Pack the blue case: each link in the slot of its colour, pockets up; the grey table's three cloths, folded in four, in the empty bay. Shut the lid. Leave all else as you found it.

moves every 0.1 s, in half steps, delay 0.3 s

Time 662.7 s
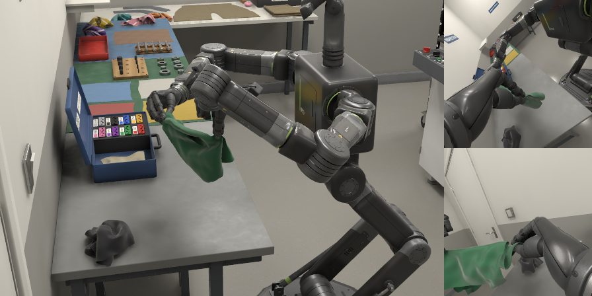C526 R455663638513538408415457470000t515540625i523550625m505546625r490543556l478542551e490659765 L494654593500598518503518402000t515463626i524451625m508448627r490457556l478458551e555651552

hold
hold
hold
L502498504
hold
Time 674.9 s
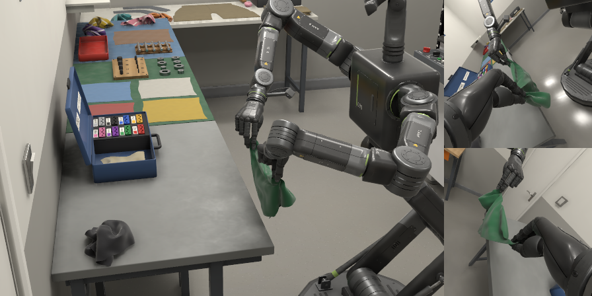C526 R520698664489594467470466411000t516543624i524552626m505544624r490543556l478542551e546619766 L534692604498598517507518402000t515463627i525451625m509448628r490457556l478458551e606666560

hold
hold
hold
hold
hold
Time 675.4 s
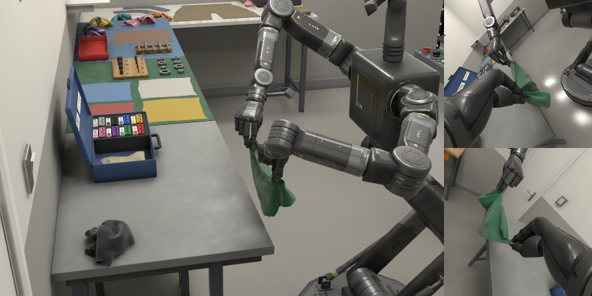C526 R519698664489594467470466411000t516543624i524552626m505544624r490543556l478542551e546619766 L534691604498598517507518402000t515463627i525451625m509448628r490457556l478458551e606666560

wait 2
R496502502 L496502502
R490510500 L490510502
R480518499 L480520499500498498500
R470522499498500502500 L472524499
R464522498 L466524498498496500500
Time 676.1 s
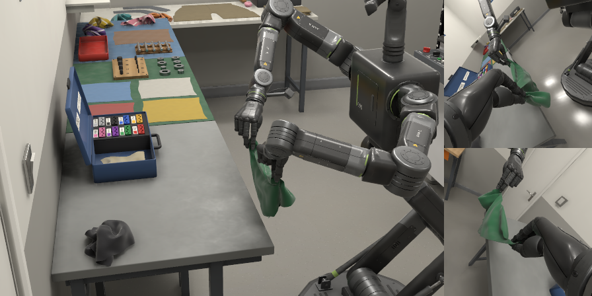C526 R519698664489594467470466411000t516543624i524552626m505544624r490543556l478542551e546619766 L533692604498598517507518402000t515463627i525451625m509448628r490457556l478458551e606666560

R462520496496500502500 L464522498498496502500
R460516496494500502500 L462518496500496502500
R460516496494500504500 L460516494500494500500
R458514496494500504500 L458514494500494500500e469496519
R460516496492500504500 L458514494498494502500e469496519
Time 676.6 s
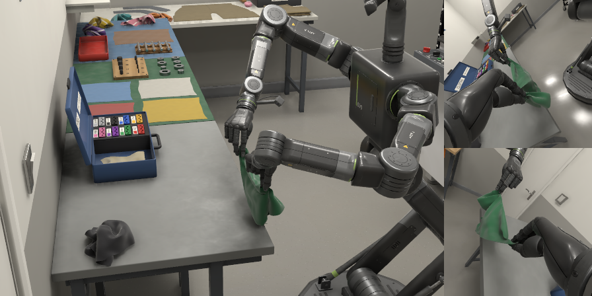C526 R510704663489593466470464412000t516543624i524552626m505544624r490543556l478542551e542627765 L525698603498599517510517402000t515463627i525451625m509448628r490457556l478458551e600668563

R460518496492502502500 L460514494498494502500
R462520496492500502500 L462518496500494500500
R464522496492500504500 L464522496500492500500
R466526496494500504500 L464526494498492500500
R468528497494500504500 L466526494498494502500
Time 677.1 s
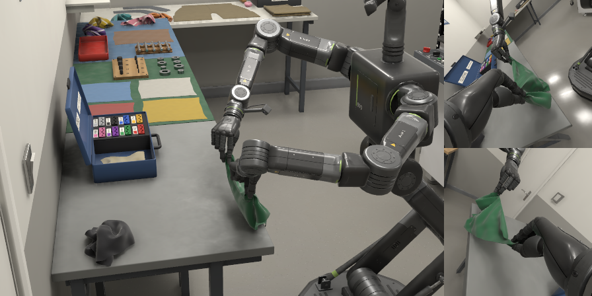C526 R499709660487591460471458414000t516543624i524552626m505544624r490543556l478542551e537639766 L514703600497598517515517403000t515463627i525451625m509448628r490457556l478458551e592669568

R470530497492500504500 L468526497500494502500
R472534499492500504500 L470530497500494502500
R474534499492502504500 L472532497500492500500
R476532499492500502500 L474534497498492500500
R480530499494500502500 L476534499498494500500
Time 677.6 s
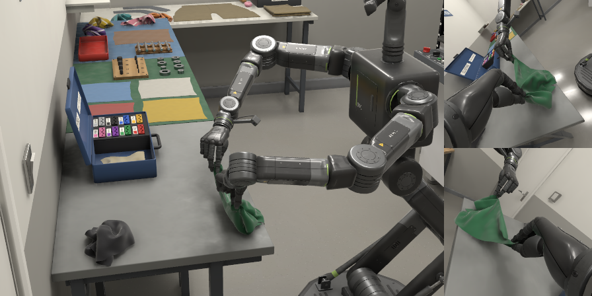C526 R491716659485588455472452417000t516543624i524552626m505544624r490543556l478542551e535654765 L505710599496598517521518404000t515463627i525451625m509448628r490457556l478458551e585671573

R486524499496500502500 L484528499
R492518500496500502500 L490518500500498502500
L496506500500498502500
R500500502498502502500
hold
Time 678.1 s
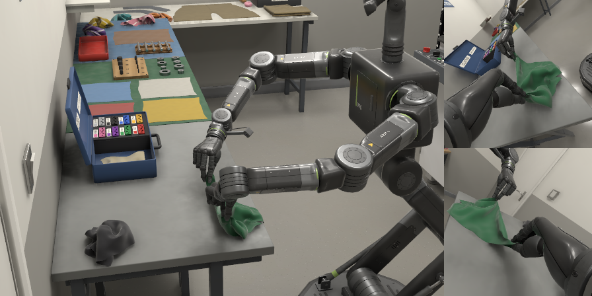C526 R485724658484585451473448419000t516543624i524551626m505544624r490543556l478542551e535668764 L499719598496599517525517405000t515463627i525451625m509448628r490457556l478458551e579674579

hold
hold
R508498502 L510496504
R518498505 L518496507
R526498507 L528496509
R532496507 L532494511e531500471
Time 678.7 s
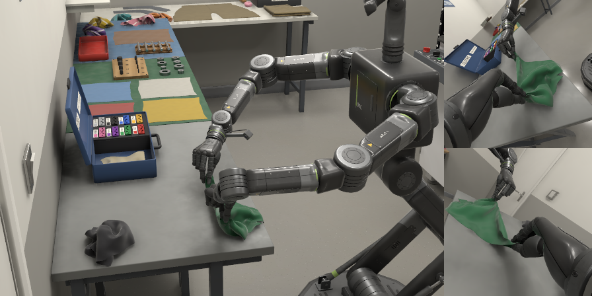C526 R485725658483585450473447420000t516543624i524551626m505544624r490543556l478542551e536671764 L498720597495598517526517405000t515463627i525451625m509448628r490457556l478458551e578674580

R530496507 L534494512
R524496505 L532494509
R514498503 L522496507
R506498502
hold
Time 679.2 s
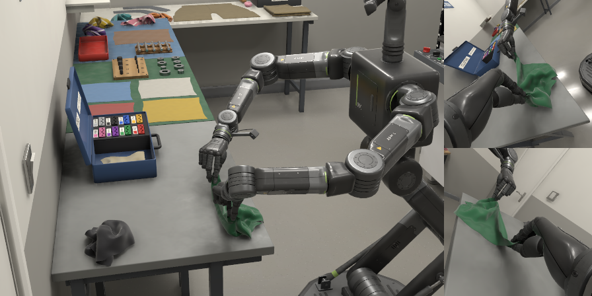C526 R490725659483585450473447420000t516543624i524551626m505544624r490543556l478542551e537671768 L504719599495599516526517405000t515463627i525451625m509448628r490457556l478458551e586675574

hold
R502498502 Lm496515492
Lt501479493i497505498m497509495r500501502l500501501
Lt501500498i501488502m499493498r500503503l501502504
L502498502t502513499i499477501m502480498r500502508l500501505
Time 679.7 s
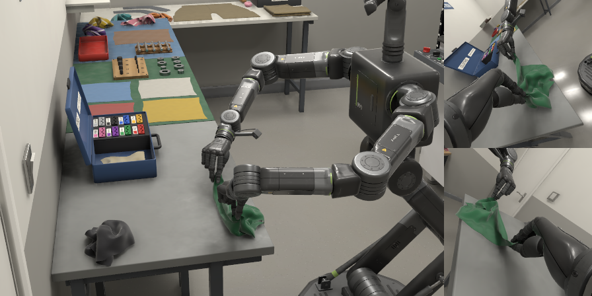C526 R492725659483585450473447420000t516543624i524551626m505544624r490543556l478542551e537670769 L507719600495598517526517405000t515463627i525451625m509448628r490457556l478458551e588675572

Lt501517498i500476501m500480499r500501505l501502507
Lt500520499i499481498m500482499r500500504
Lt500511499i499491498m500492499r500500502
Lm500497500r500500502
Lt500501500r500500502l500500501
